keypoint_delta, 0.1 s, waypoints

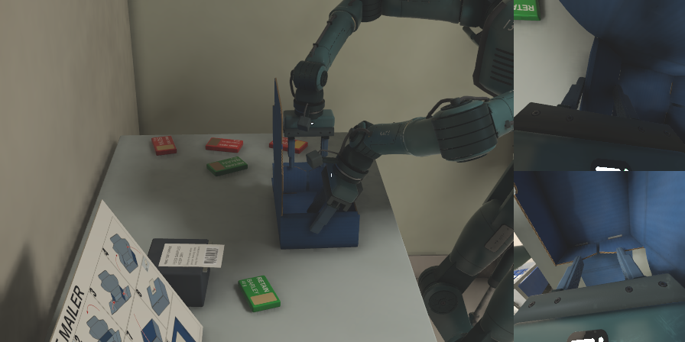R 107 768 1553, -1 100 1, -100 -1 -5, 61. L 110 791 1334, -48 88 7, -3 -9 100, 51. Base. Camera 850, -1 45 89, 100 1 0

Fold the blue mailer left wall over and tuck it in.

R502511501497500501506500502 L499505500502501497502502506 B500500500
